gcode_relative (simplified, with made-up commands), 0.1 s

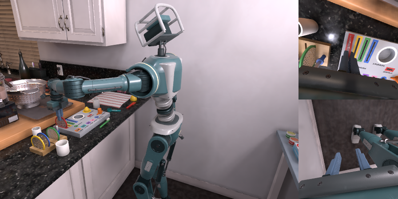R 3 -334 478, -8 26 -96, -21 94 28, 40. L 518 341 999, 1 0 -100, 2 -100 0, 3. Base. Camera -352 1055 1529, 36 -86 -37, -92 -40 2

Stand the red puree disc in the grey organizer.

T2 G91 G1 X0.0 Y0.0 Z0.0 A0.0 B0.0 C0.0 S17.9
